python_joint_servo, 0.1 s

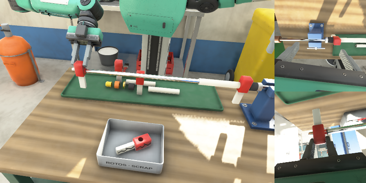R joints 86 46 -88 130 -143 80 -101, 582 -134 157, 76 11 -64, -15 99 -1, 29. L joints 140 71 -125 102 107 -99 27, 507 474 264, 0 0 -100, 0 -100 0, 110. Torso joints 546. Camera 1035 194 454, -76 -21 -62, -29 96 3
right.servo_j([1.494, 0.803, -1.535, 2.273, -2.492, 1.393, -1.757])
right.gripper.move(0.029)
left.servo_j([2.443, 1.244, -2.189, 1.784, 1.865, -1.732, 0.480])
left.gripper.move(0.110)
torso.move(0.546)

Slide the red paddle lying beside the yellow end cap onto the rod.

right.servo_j([1.493, 0.792, -1.534, 2.275, -2.495, 1.402, -1.749])
right.gripper.move(0.000)
